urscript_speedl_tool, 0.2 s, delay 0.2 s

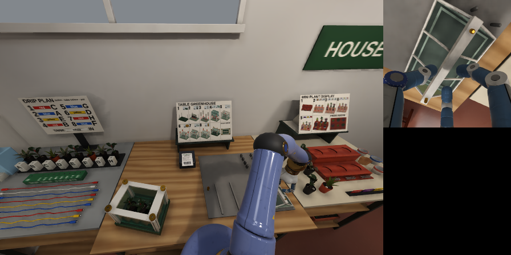R 514 716 406, 0 100 0, 100 0 9, 33, tips 0 -25 147, 21 12 146, -22 12 146. Base. Camera 805, 0 58 81, 100 0 0

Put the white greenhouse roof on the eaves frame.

speedl(in_tool([-0.002, 0.000, 0.008, 0.00, 0.00, 0.00]), a=5)
rq_move(196)
set_thumb([0.000, 0.000, 0.000])
set_index([0.000, 0.000, 0.000])
set_middle([0.000, 0.000, 0.000])
set_base([0.000, 0.000, 0.00])
